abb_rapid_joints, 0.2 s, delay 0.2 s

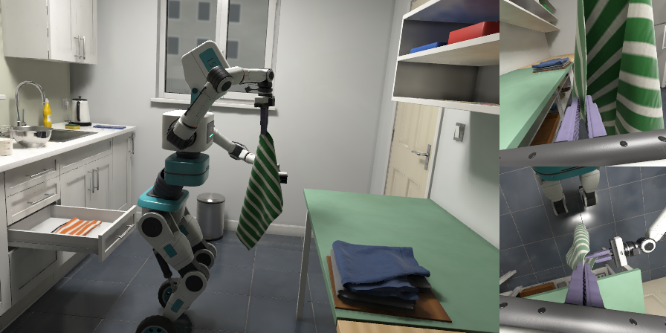R joints 148 15 -116 84 -36 89 79, 405 -50 1137, 4 5 -100, 39 92 7, 2. L joints 49 39 -68 87 142 -42 -89, 485 -26 859, 5 -98 -17, -100 -6 0, 13. Torso joints 285. Base. Camera 434 -1923 1353, -4 98 -20, 100 6 7
T_ROB_R: MoveAbsJ [147.9,15.4,-116.2,83.7,-35.6,89.3,79.1], vmax, fine, tool0;
T_ROB_R: g_MoveTo 1.9;
T_ROB_L: MoveAbsJ [49.2,39.0,-67.8,87.5,142.2,-42.3,-89.2], vmax, fine, tool0;
T_ROB_L: g_MoveTo 13.0;
Set_torso [284.7];
Set_base [0.0,0.0,0.0];

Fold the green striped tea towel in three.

T_ROB_R: MoveAbsJ [147.9,15.4,-116.2,83.7,-35.6,89.4,79.0], vmax, fine, tool0;
T_ROB_R: g_MoveTo 0.9;
T_ROB_L: MoveAbsJ [46.4,40.4,-66.0,86.3,142.9,-44.9,-92.2], vmax, fine, tool0;
Set_base [0.2,0.0,0.0];
